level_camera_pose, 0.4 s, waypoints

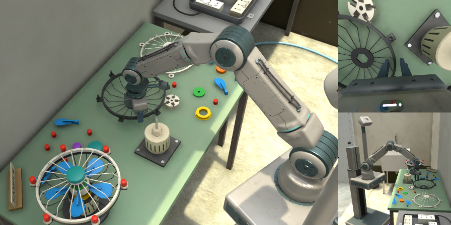R -110 1144 930, 0 100 1, 24 1 -97, 30. Base. Camera 1199, 0 77 64, 100 0 0
R473786482500600501524501403030 B500500500

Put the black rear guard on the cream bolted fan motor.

R473788482500600500524501403030
